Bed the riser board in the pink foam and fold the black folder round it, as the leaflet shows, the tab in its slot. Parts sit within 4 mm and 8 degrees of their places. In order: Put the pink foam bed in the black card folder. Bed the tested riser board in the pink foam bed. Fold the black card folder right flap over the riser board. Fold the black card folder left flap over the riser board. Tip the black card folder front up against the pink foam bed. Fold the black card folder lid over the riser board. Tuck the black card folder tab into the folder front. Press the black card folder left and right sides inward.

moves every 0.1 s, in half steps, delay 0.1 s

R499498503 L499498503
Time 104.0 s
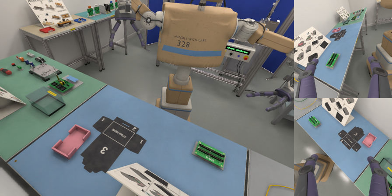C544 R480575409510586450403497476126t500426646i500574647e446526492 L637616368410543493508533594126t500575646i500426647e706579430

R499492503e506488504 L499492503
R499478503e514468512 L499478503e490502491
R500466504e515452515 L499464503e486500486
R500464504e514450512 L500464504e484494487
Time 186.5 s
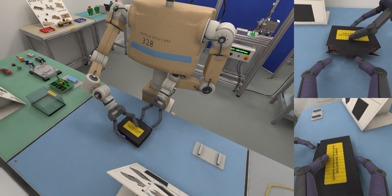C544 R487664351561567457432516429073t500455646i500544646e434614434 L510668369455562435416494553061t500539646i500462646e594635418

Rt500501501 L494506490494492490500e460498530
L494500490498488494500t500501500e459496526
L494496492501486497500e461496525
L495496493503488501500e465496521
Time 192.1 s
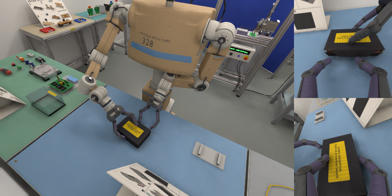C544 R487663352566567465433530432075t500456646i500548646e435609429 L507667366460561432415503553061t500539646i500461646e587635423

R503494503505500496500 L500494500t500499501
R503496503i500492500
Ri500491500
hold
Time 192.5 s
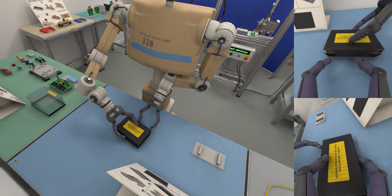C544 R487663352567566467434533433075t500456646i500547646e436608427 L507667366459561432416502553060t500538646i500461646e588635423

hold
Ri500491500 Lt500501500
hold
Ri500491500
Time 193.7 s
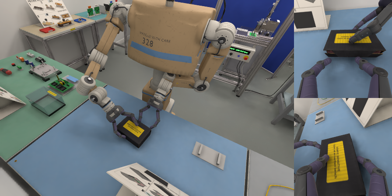C544 R487663352566567466433531432072t500456646i500544647e435609428 L507667366460561432415502552062t500539645i500461646e587635423

R504500505t500499500
R504500505496500502500 L498500496497496499500e487500510
R504500505497500503500 L498502494t500500501e485498517
R504500505497498503500 L498502494499496498500e485498515
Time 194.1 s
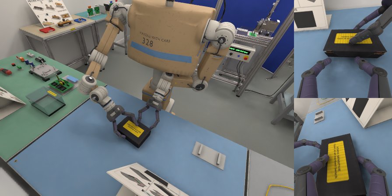C544 R487663352565567464433528432073t500455646i500545647e435610430 L507667365462561431414503550061t500539646i500461646e585635425

R504502505497498503500 L500504494e487498505
R504504505495500504500 L499504492497498497500
R505506507493500505500 L499504492
R505508507494500507500t500500501i500492499 L498506490497498497500
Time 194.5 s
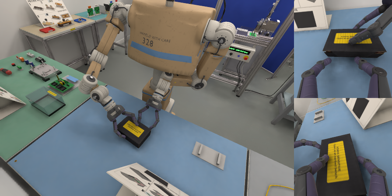C544 R487663352564567462432525431073t500455646i500545647e435611431 L506667365462561430413504550060t500538646i500461646e584634427

R504504505494500507500
R505504507494500507500 L498500496497496499500
R505506507493500505500
R505510507494500507500 L497500493499496498500t500501500
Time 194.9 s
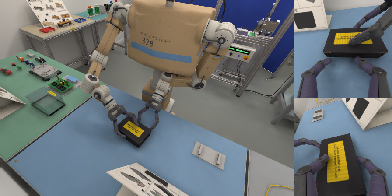C544 R487663352562567459432520430073t500455646i500544647e434613433 L506668365463560429413505550061t500538646i500461646e583634427

R505512507494500507500 L498500490499494498500
R505512507494500507500 L498500490t500502500
hold
hold
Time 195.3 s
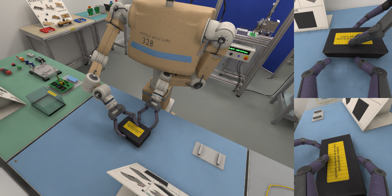C544 R487663352561566457431517429073t500455646i500544647e434614434 L506668365465561429413506549060t500538646i500461646e582634427

L506498498499504503500t500502501
Ri500493499 L514498507500514506500
L521496519506518508500
Rt500502500 L526494530509516511500
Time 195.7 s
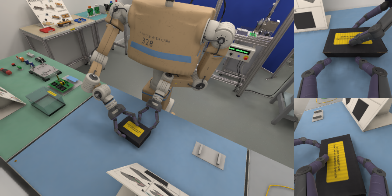C544 R487663352561566457432517429073t500454646i500543646e434614435 L507668365460560431415504553062t500540646i500461646e587635426

Ri500495500 L518494523t500499499
Rt500503501 L508498510502502504500
Rt500503501i500495500 Lt500499500
Ri500496500
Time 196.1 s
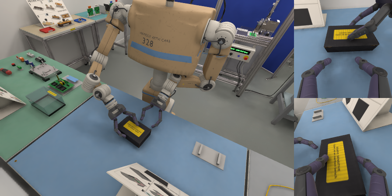C544 R487663352561566457431517429073t500454646i500543646e434614435 L510668369452561437419498559061t500539646i500461646e596635425

Rt500504501
hold
hold
R504514505t500504500i500496500
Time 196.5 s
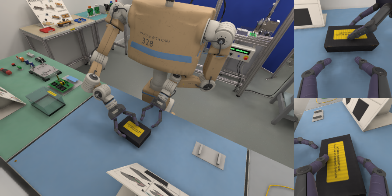C544 R487663352561566457432517429073t500454646i500544647e434614435 L510668369452560436419498559061t500539646i500461646e597635425

hold
hold
L504496500
hold
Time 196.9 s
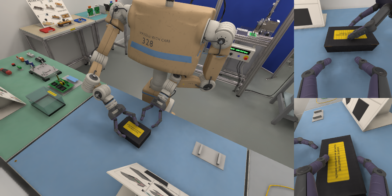C544 R487663352561566457431517429072t500456646i500544647e434614435 L510668369452560436419498559061t500539646i500461646e596635425

L503498501
hold
L502496499501502502500
R503510503502498506500t500502501 L511490489507508512500
R502508499507494501500 L519484479514514524500
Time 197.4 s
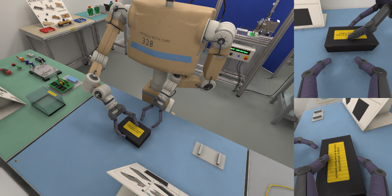C544 R487663352561566457431517429072t500456646i500544647e434614435 L510668369451560437419497559061t500539646i500461646e597635425

R501506497508494499500 L526480474519516529500
R501500497507494497500i500496500 L526480474521518530500
R499486498506496498500t500503500 L522482476521520530500
R497472499t500506499i500498500 L517486478520518528500e572444407
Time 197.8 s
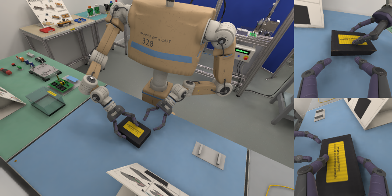C544 R487664351565567464435524428071t500455647i500543646e435610430 L514664364435557450428475565061t500539646i500462646e617630409

R489466509498500501500t500501499i500498500 L506490472514514518500e535460429
R477470523494498502500t500510499i500484498 L492494466508508510500e503480449
R463482541487498505500t500504500i500495500 L478494464
R453492559480498508500t500505500i500495500 L471498462
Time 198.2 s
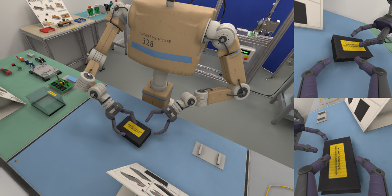C544 R485658353565567464435523427061t500460646i500538646e432610431 L515662357423551462439459568061t500539646i500462646e625622395

R450496566476496510500t500506499i500493499 L473500472
R452500566478496509500t500514497i500480495 L478498483
R460512556482496508500t500503500i500495500 L482498494
R473526539485496506500t500496501i500507502 L487498505
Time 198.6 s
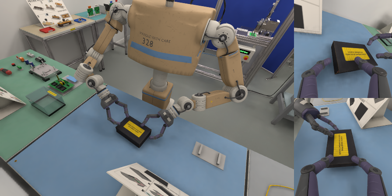C544 R474657365560566455435507424040t500470645i500526645e423617449 L509662351423551462439458568061t500539646i500462646e619623390

R489540520 L489498509
R502542504t500496501 L490498508
R509528496
R510508494
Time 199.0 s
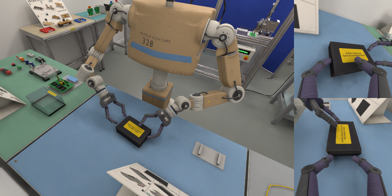C544 R471665370559564452437500422049t500467646i500532647e423620457 L506663352423551462439458568061t500539646i500462646e617624390

R513498495 L502498504
R513496495
R507498497
hold
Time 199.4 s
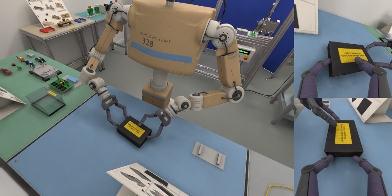C544 R473666369559564452437500422050t500466646i500533647e424620456 L506663352423551462439459568062t500539646i500460646e617624391

hold
Li500503501
Li500504501
hold
Li500505500
hold
R501496502 L501496502i500506500
R490488508 L511490495
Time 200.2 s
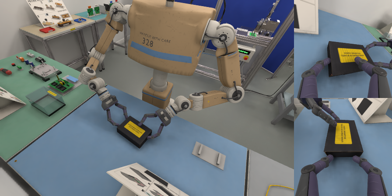C544 R473667368559565452437500422050t500466646i500533647e424620455 L506663352423551462439459568063t500539646i500460647e617624391

R480476519t500494500i500506500 L525480487t500507500i500498500
R476462530t500485500i500515500 L537468491t500509500i500491500
R479448537 L548458500i500489500
R481436543 L555448507
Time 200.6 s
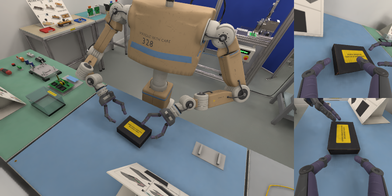C544 R469661373559564451436500423067t500457646i500541647e421619459 L512658350423551462439458568071t500546646i500458647e622621389

R484430544e461474525 L557444513
R485428543e452462524 L556444516
R486434540e453460522 L552448515
R491458525 L532466510
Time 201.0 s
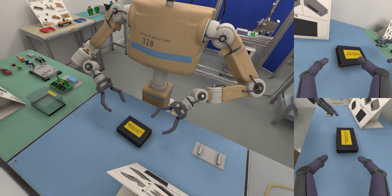C544 R466646382559565451436499423080t500452646i500548647e413614465 L524646352423551462439458568078t500548646i500453647e634611388

hold
R501496502 L502498499
L500498500
hold
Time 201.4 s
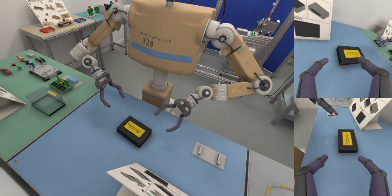C544 R465643384559564451437500423080t500452646i500548647e409611467 L527644353423551462439458568078t500548646i500453647e639607387

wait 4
L499498503
hold
hold
hold
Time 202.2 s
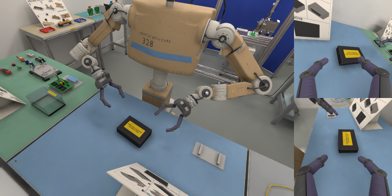C544 R465643384559564452437500423080t500452646i500548647e409611467 L527644353423551462439458568078t500548646i500453647e639607387

hold
hold
hold
hold
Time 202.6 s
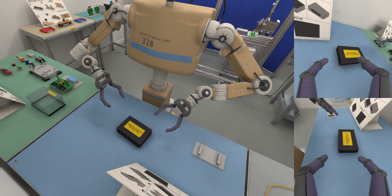C544 R465643384559564452437500423080t500452646i500548647e409611467 L527644353423551462439458568078t500548646i500453647e639607387

hold
hold
hold
hold
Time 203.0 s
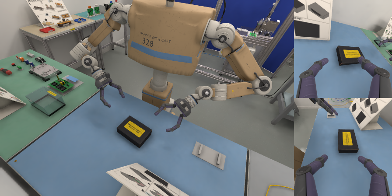C544 R465643384559564452437500423080t500452646i500548647e409611467 L527644353423551462439458568078t500548646i500453647e639607387

done
